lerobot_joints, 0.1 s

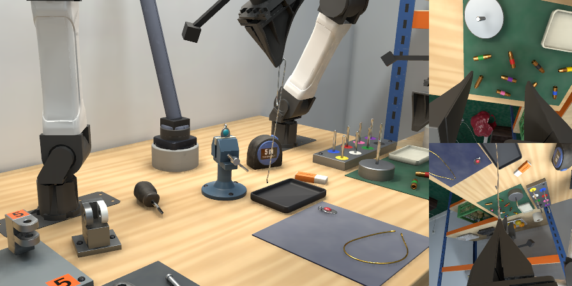R joints 48 -1 79 67 78 -19, 278 -28 251, 22 54 -81, -94 34 -2, 0. L joints 0 26 73 82 89 -2, 398 297 120, -2 -2 -100, 4 100 -2, 75. Camera 756 -639 335, -68 68 -28, 70 71 2
{"right_j1.pos": 47.9, "right_j2.pos": -0.5, "right_j3.pos": 79.1, "right_j4.pos": 67.3, "right_j5.pos": 78.3, "right_j6.pos": -18.9, "right_grip.pos": 0, "left_j1.pos": 0.3, "left_j2.pos": 26.0, "left_j3.pos": 73.0, "left_j4.pos": 82.2, "left_j5.pos": 88.8, "left_j6.pos": -2.3, "left_grip.pos": 100}

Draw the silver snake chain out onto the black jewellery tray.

{"right_j1.pos": 50.4, "right_j2.pos": 4.5, "right_j3.pos": 72.8, "right_j4.pos": 68.9, "right_j5.pos": 78.2, "right_j6.pos": -18.7, "right_grip.pos": 0, "left_j1.pos": 0.3, "left_j2.pos": 26.0, "left_j3.pos": 73.0, "left_j4.pos": 82.2, "left_j5.pos": 88.8, "left_j6.pos": -2.3, "left_grip.pos": 100}
